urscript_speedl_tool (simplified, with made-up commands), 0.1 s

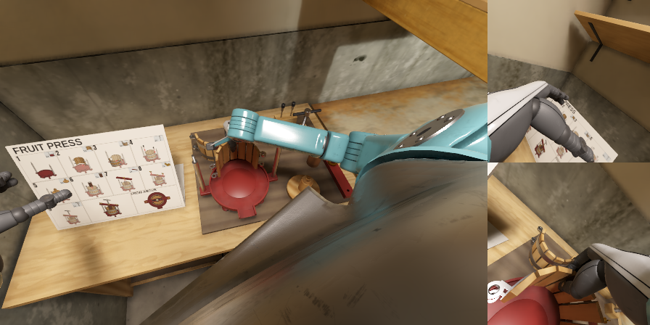R -39 553 453, 0 100 0, -22 0 98, 2, tips 15 36 124, 22 53 125, 4 54 125. L -350 310 166, 24 32 92, 97 -1 -26, 96, tips 15 12 123, 21 -106 124, 4 -106 125. Base. Head -39 55. Camera 711, 0 82 57, 100 0 0

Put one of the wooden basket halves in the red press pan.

right: speedl(in_tool([-0.001, 0.000, 0.020, 0.09, 0.02, 0.09]), a=5)
right: rq_move(255)
right: set_thumb([0.000, 0.000, 0.000])
right: set_index([0.000, 0.000, 0.000])
right: set_middle([0.000, 0.000, 0.000])
left: speedl(in_tool([0.000, 0.000, 0.000, 0.00, 0.00, 0.00]), a=5)
left: rq_move(0)
left: set_thumb([0.000, 0.000, 0.000])
left: set_index([0.000, 0.000, 0.000])
left: set_middle([0.000, 0.000, 0.000])
set_base([0.000, 0.000, 0.00])
set_head([0.00, 0.00])
